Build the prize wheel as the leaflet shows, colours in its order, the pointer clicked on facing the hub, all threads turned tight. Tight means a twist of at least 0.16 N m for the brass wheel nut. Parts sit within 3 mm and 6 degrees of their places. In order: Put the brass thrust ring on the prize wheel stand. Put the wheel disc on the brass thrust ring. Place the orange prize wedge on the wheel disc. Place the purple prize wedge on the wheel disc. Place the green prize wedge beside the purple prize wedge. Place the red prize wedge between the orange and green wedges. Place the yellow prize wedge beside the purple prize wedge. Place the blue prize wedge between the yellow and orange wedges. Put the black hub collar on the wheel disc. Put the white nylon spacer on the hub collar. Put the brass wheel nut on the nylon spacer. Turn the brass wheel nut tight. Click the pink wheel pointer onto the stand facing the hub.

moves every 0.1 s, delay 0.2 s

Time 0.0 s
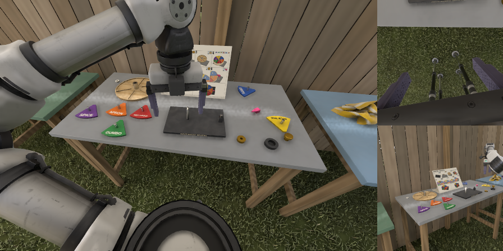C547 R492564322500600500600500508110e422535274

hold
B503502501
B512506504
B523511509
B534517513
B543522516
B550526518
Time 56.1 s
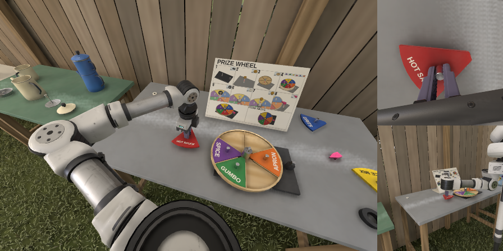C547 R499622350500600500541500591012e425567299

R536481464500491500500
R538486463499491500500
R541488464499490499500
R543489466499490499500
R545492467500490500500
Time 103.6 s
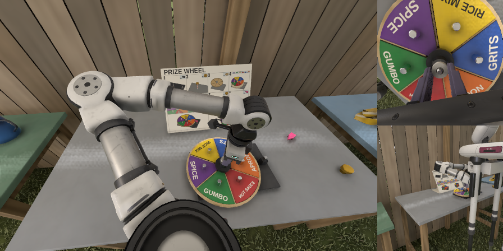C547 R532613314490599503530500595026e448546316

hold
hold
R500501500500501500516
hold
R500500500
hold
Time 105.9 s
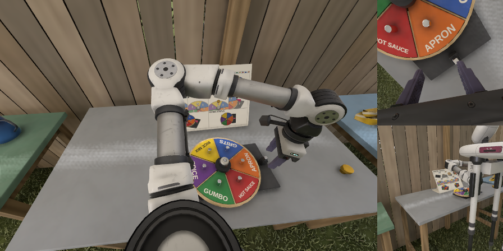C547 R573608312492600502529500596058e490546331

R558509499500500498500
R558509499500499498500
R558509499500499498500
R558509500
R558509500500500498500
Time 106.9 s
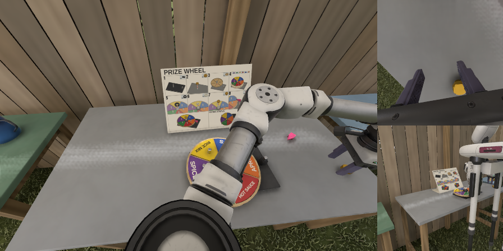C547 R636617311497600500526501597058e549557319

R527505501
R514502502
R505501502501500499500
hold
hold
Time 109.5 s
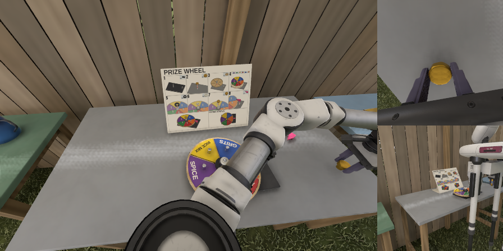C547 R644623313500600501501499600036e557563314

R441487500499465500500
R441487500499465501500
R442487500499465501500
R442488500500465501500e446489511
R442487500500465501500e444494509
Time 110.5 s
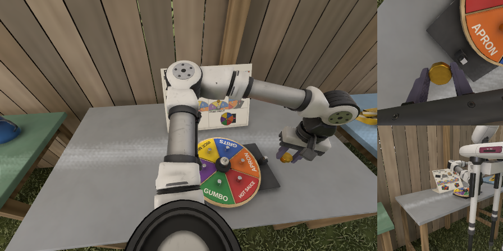C547 R582609313500600500404500529036e497547332

R442487501499466500500
R441487501499465501500
R442488500500465501500
R446491500500467500500
R452495500499471500500e451498466
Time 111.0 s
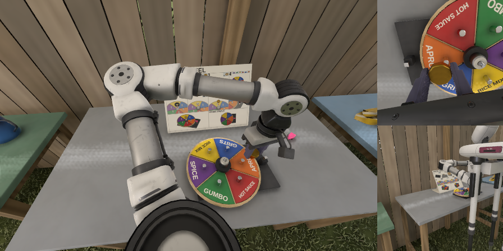C547 R551603313500600500406500466036e464545325

R466501501499480501500e466501476
R482506500500489501500e483502488
R493506500500495500500
R498504500
R500502501
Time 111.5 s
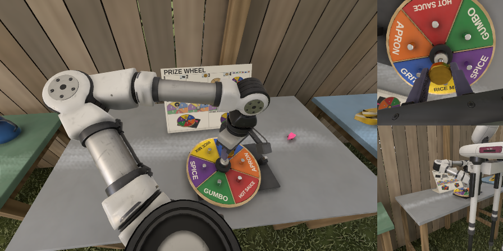C547 R532603313499600500426500433036e443543310

hold
hold
hold
R500501500
R500503500
R500505499
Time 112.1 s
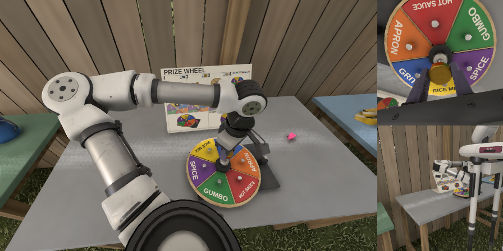C547 R532604314500600500426500432036e442544310

R500505499
R500505499
R500505500
R500506500
R500506500
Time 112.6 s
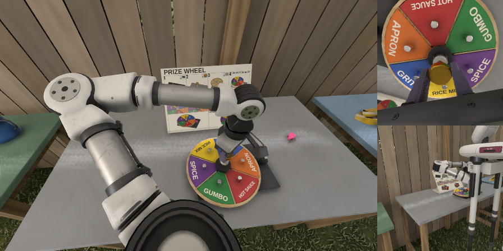C547 R532606313500600500426500432036e442544310

R500505500
R500505500
R500504500
R500500500
hold
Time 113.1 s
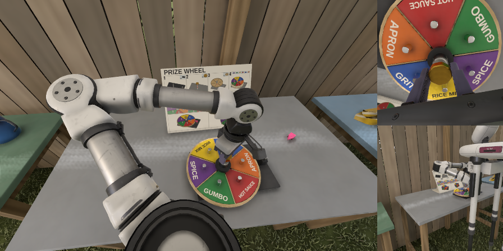C547 R532609314500600500426500432036e442545311

hold
hold
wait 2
R501501500500524500500
R501502500500548500500
R501503500500557500500
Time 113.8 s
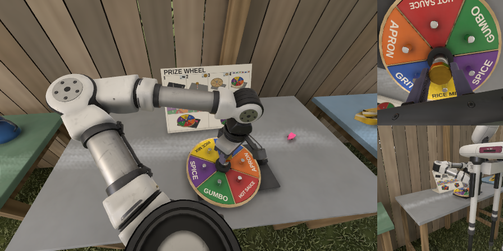C547 R532609313500600500418500443036e442547312

R501503500500558500500e502528511
R501503500500558500500
R501503500500558500500
R501503500500558500500
R501503500500556500500e502525507
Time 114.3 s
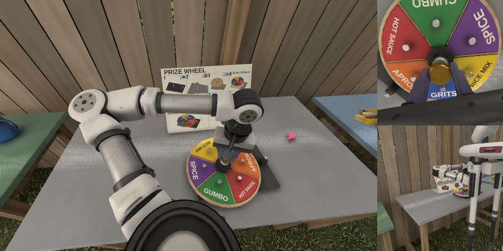C547 R532609313499600500406499534036e443557316

R501503500500543500500
R501503500500528500500e500500500
R501503499500521500500e498489497
R501503499500520500500
R501503499499520500500
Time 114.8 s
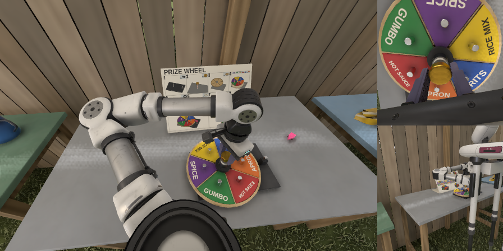C547 R532609314499600501457499590036e443565318

R501503499499522500500
R501503500500535500500e500500500
R501503500499550500500e499500500
R501503500499557500500e500500500
R501503500500558500500e500500500
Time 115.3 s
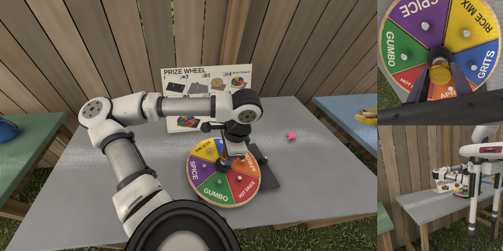C547 R532609314499600501508499600036e443564318

R501503500499558500500e502506502
R501503500499558500500e500500500
R501503500499558500500
R501503500500558500500e502499500
R501502500500558500500e501499500
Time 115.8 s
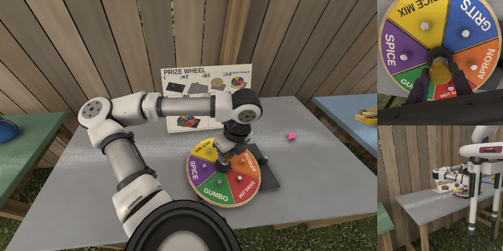C547 R532609314500600501591500541036e443564318

R501502500500558501500e501498501
R501501500500559501500e502497501
R501501500500559501500
R501500500500558501500e502500502
R501500500500554500510e502496500
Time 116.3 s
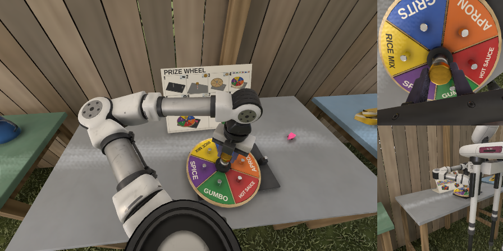C547 R532609314500600500579500439036e443564318

R501500500500534500500
hold
R501500500500502500500
R500500500500497500500
R500500500500477500500
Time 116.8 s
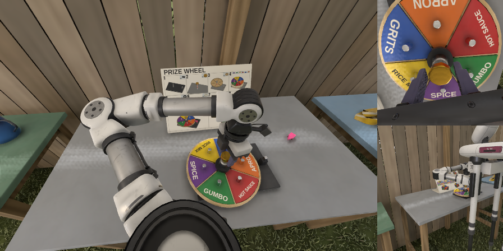C547 R532609314499600500528500404046e444565318

R500500500500455500500
R499500500501445500500
R499500500501443500500
R500500500500443500500
R500500500500443500500
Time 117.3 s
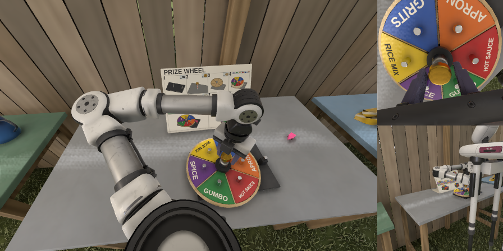C547 R532609314499600501581501441046e443559316

R500499500500443500500
R500499500500443499500
R500500500500443499500e499491495
R500500500500443500500e500498499
R500500500500444500500e500500500
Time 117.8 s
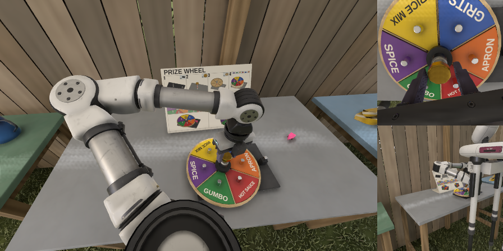C547 R532609314499600500590500543046e443546312

R500500500500444500500e500498499
R500500500500443500500e499500500
R500500500500443500500e499503501
R500500500500443500500e500501500
R500500500500443500500e500501500
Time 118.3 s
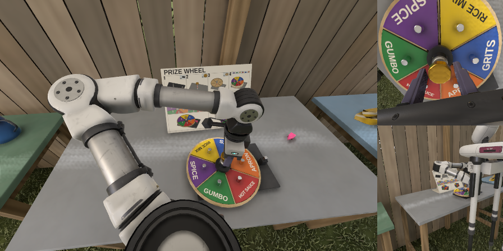C547 R532609314499600500507500600046e443546311

R500500500501443500500e500498499
R500500500501443500500e500502501
R500500500500443500500e500498499
R500500500500444500500e500502501
R499500500500443500500e500500500
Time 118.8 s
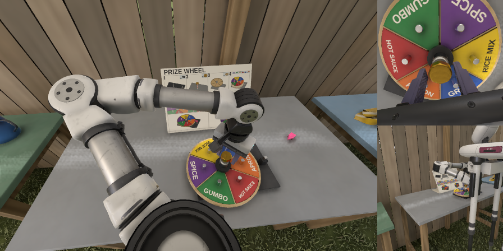C547 R532609314500600500411499545046e443546311

R500500500500443500500e499503501
R500500500500443500500e500497499
R500500500500447500478e500502501
R500500499500467500500
R500500499500488500500e500504501
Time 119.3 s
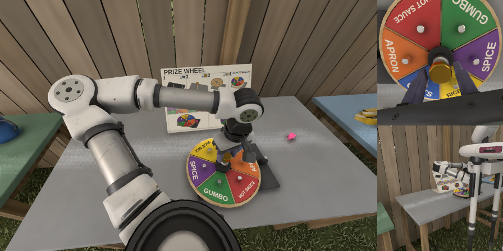C547 R532609314499600500411500453046e442546311

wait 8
R499499500
hold
hold
R499499500500524500500
R499499500500548500500
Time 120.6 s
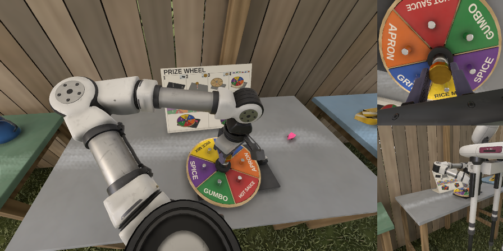C547 R532609313500600500422500437036e442547312

R500499500500557500500
R500499500500557500500e502526510
R500499500500557500500
R500499500500557500500
R500499500500557500500
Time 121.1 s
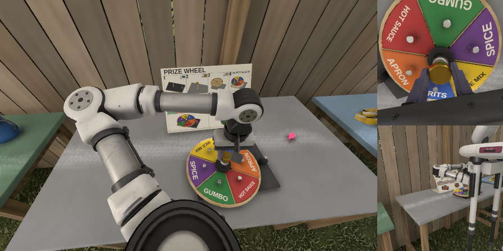C547 R532609313499600500400499509036e442557315

R500499500500557500500e501506502
R500499500500557500500
R500499500500557500500e500497499
R500499500500557500500e500497499
R500499500500557500500e500497499
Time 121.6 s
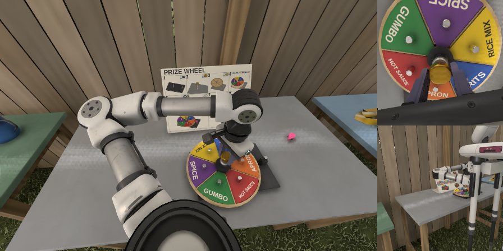C547 R532609314499600500460499591036e443565318

R501499500500557500500e501501501
R501499499500557500500e502503502
R500499499500558500500e502499500
R500499499499558500500e501503501
R500499499499557500500e500496499
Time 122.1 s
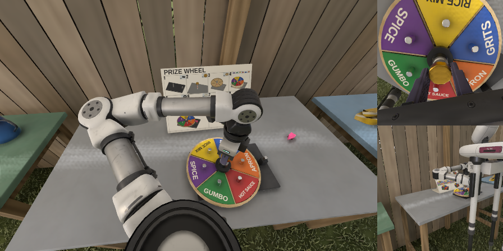C547 R532609314500600501560500580036e443565318

R500499499500557500500
R500499499500557500500e501496499
R500499499500557501500e501499501
R500499499500557501500e501499501
R500499499499557501500e501498501
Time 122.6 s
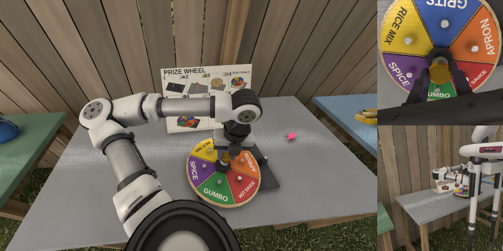C547 R532609314500600500599500485036e443564317

R500499499500557501500
R500499499500554500511
R499499499500534500500
hold
R499499499500502500500
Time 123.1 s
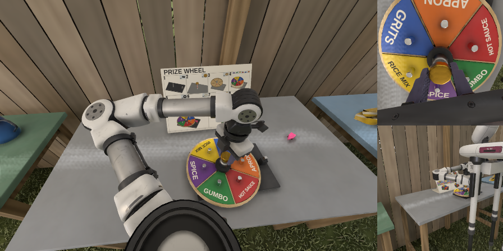C547 R532609313500600500531500405036e444569319

R500500500500496500500
R500501501500476500500
R500500500500455500500
R500500500500445500500e496475493
R500500500500443500500
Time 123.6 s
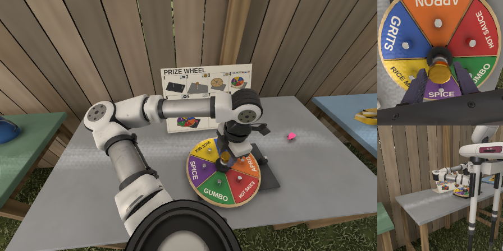C547 R532609313500600500540500408047e444567318

R500500500500443500500
R500500500500443500500
R500500500500443500500
R500499500500444500500
R500499500500444500500
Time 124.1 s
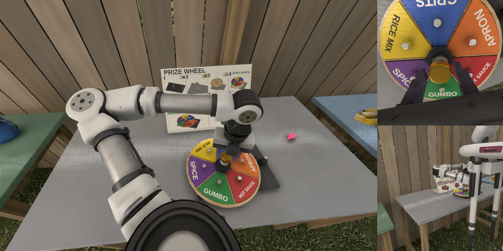C547 R532609313499600500599501489047e442555315

R500500500500443500500e499487494
R500500501500443500500e499495497
R500500500500443499500e499504500
R500500500501443500500e499499499
R500500500501444500500e500501500
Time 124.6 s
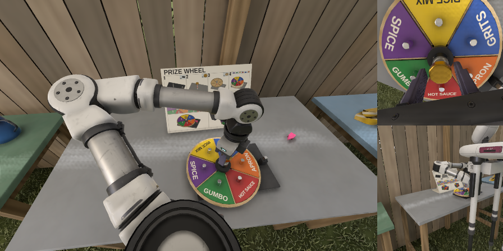C547 R532609313499600500558501582047e442545311

R500500500500444500500e500503501
R500500500500443500500e499501501
R500500500500443500500e500499500
R500500500500443500500e500500500
R500500500500443500500e500498499
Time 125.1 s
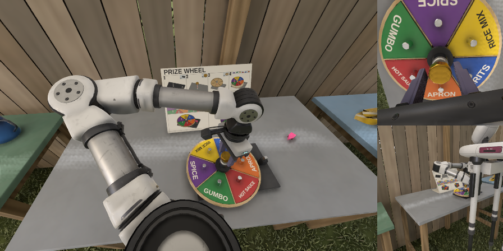C547 R532609313499600500457499590047e442546311

R500500500500443500500e500498499
R500500500500443500500e500503501
R500500500500443500500e500498499
R500500500501444500500e500502501
R500500499501447500478e500500500
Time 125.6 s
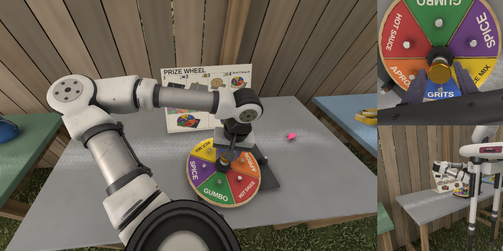C547 R532609314499600500400499506047e442546311

R500500500500467500500
R500500500500488500500
R500500500
hold
hold
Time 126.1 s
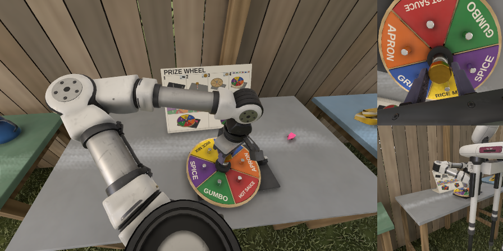C547 R532609313500600501421500438036e442545311

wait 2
R500500500500524500500
R500500500500547500500
R500500499500556500500e500526510
R500500499500557500500
R500500499499557501500
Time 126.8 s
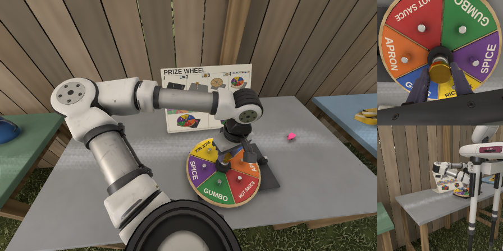C547 R532609313500600501405500469036e442549312

R500500499500557501500e504526510
R500500499500557500500
R500500499500556500500e502517505
R500500499500556501500e501502502
R500500499500557501500
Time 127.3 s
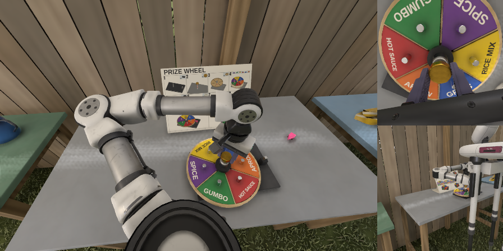C547 R532609313500600500426500568036e443563317

R500500499500557500500e500496499
R500500499500557500500
R500500499500557500500e501496499
R500500500500557500500e500497499
R500500500500557500500e501500500
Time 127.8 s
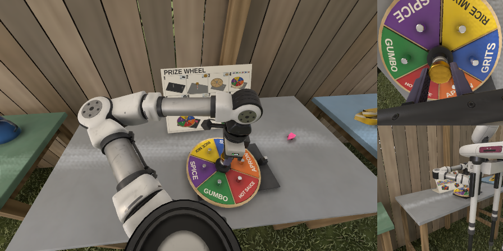C547 R532609314500600500523500597036e443565318

R500500500500557500500e500500500
R500500500500557500500e501503501
R500500500500556500500e500497499
R500500500500556500500
R500500500500557500500e499497499
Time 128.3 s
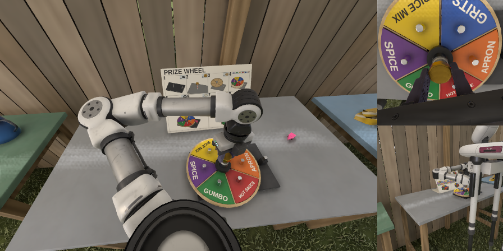C547 R532609314500600500599500517036e443564318

R500500500500557500500e501499500
R500500500500557500500e500504501
R500500500500557500500e501500500
R500500500500553500511
R500500500500533500500
